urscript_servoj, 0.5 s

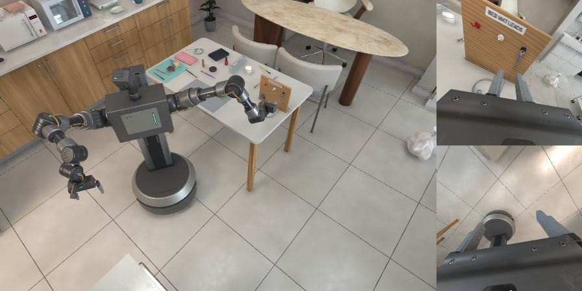R joints 138 25 -135 84 -74 44 138, 560 -310 237, 0 0 -100, 0 -100 0, 110. L joints -40 131 -37 92 -69 -7 65, 143 864 148, -62 71 -34, 71 69 15, 26. Torso joints 569. Base. Camera 1423 152 1449, -62 15 -77, 28 96 -4
servoj([2.4119, 0.4285, -2.3645, 1.4744, -1.2990, 0.7748, 2.4148]) # right
rq_move(0) # right
servoj([-0.6900, 2.2807, -0.6411, 1.6015, -1.1997, -0.1247, 1.1409]) # left
rq_move(195) # left
set_torso([0.569])
set_base([0.000, 0.000, 0.0000])

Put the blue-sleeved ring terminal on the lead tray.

servoj([2.4121, 0.4291, -2.3646, 1.4753, -1.2991, 0.7748, 2.4148]) # right
servoj([-1.0375, 2.2291, -0.6029, 1.5350, -1.2068, -0.3700, 1.1955]) # left
set_base([0.000, 0.000, 0.0001])
